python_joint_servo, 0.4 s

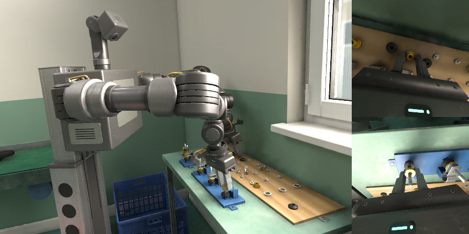R joints 92 19 -106 109 -67 -13 141, 500 -98 52, 17 12 -98, -60 80 0, 26. L joints 97 33 -124 101 -60 -21 2, 580 314 23, 33 16 -93, 45 -89 0, 28. Torso joints 677. Base. Camera 481 -899 455, -17 97 -19, 98 16 -7
right.servo_j([1.605, 0.335, -1.854, 1.900, -1.175, -0.223, 2.465])
right.gripper.move(0.026)
left.servo_j([1.690, 0.584, -2.170, 1.757, -1.041, -0.372, 0.041])
left.gripper.move(0.028)
torso.move(0.677)
base.move(0.000, 0.000, 0.000)

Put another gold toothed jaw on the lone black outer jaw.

right.servo_j([1.573, 0.333, -1.864, 1.879, -1.157, -0.250, 2.442])
right.gripper.move(0.000)
left.servo_j([1.682, 0.583, -2.170, 1.745, -1.033, -0.374, 0.032])
